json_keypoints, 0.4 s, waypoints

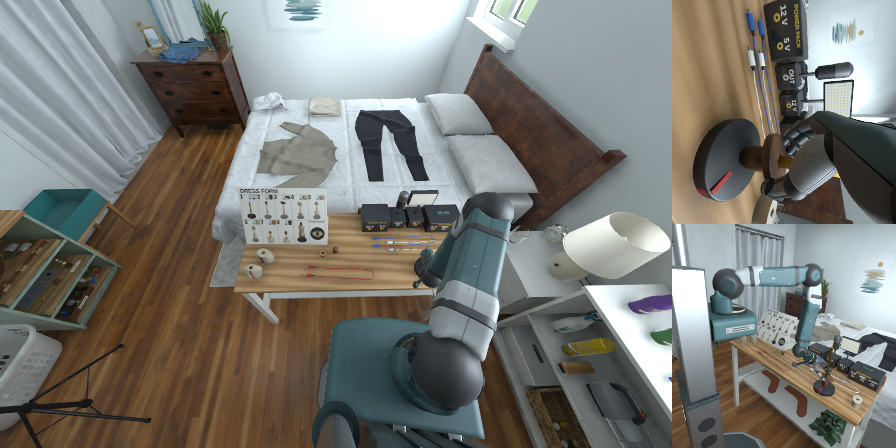R 513 -200 91, 22 -60 -77, 96 29 4, 53, tips 15 13 125, 22 83 125, 4 79 125. Base. Head 7 55. Camera 12 182 1019, 58 7 -81, 12 -99 0
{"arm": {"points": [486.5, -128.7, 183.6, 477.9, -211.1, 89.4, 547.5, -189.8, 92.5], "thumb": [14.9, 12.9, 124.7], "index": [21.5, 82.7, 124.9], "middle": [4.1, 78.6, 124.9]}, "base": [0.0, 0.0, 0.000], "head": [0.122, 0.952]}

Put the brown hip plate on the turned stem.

{"arm": {"points": [486.8, -128.7, 180.5, 478.8, -210.8, 86.4, 546.6, -190.0, 89.3], "thumb": [14.9, 12.8, 124.7], "index": [21.4, 82.2, 124.9], "middle": [4.2, 78.5, 125.0]}, "base": [-0.1, 0.0, 0.000]}
